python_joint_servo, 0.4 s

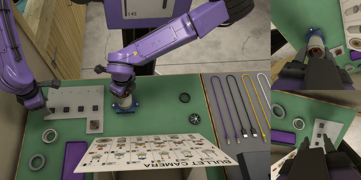R joints 157 32 -11 111 -22 -51 86, 440 -406 121, 0 0 -100, -93 -36 0, 50. L joints 117 -7 61 89 -38 -73 154, 404 -111 105, 0 0 -100, 80 -60 0, 58. Torso joints 765. Base. Camera 746 -87 796, -46 3 -89, 6 100 0
right.servo_j([2.749, 0.551, -0.190, 1.943, -0.387, -0.889, 1.493])
right.gripper.move(0.050)
left.servo_j([2.049, -0.128, 1.061, 1.547, -0.658, -1.265, 2.687])
left.gripper.move(0.058)
torso.move(0.765)
base.move(0.000, 0.000, 0.000)

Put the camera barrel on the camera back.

right.servo_j([2.747, 0.552, -0.190, 1.942, -0.386, -0.890, 1.493])
left.servo_j([2.042, -0.135, 1.052, 1.544, -0.665, -1.253, 2.684])
left.gripper.move(0.054)
